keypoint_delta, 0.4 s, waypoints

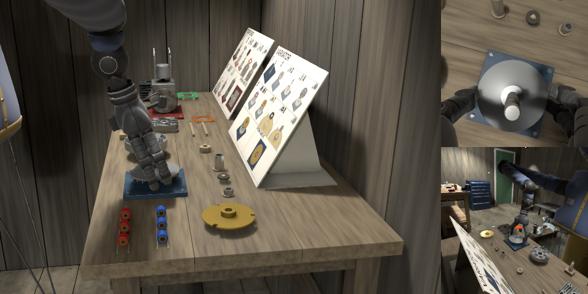R -153 414 999, 28 96 9, 35 -1 -94, 104, tips 0 -67 177, 15 59 178, -15 59 178. Base. Camera 456, 0 34 94, 100 0 0

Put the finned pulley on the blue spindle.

R499505500505499486495500514t500518500i500486500m500487500 B500500500
